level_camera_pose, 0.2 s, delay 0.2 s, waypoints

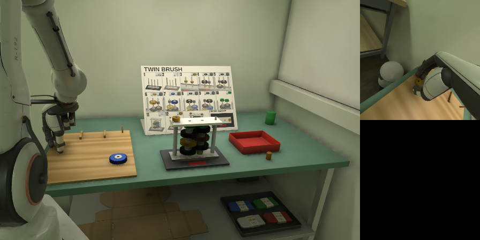R -410 429 826, 0 100 0, -63 0 77, 34, tips 22 39 176, 34 94 178, 9 95 178, -14 58 84, -32 58 76. Base. Camera 459, 2 36 93, 100 -5 0
R397607456500600500437500577034t500500500i500500500m500500500r500500500l500500500 B500500500

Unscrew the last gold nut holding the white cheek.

R400599457500600500437500577039t499497500i500503500m500502500r500499508l501498506 B501500500
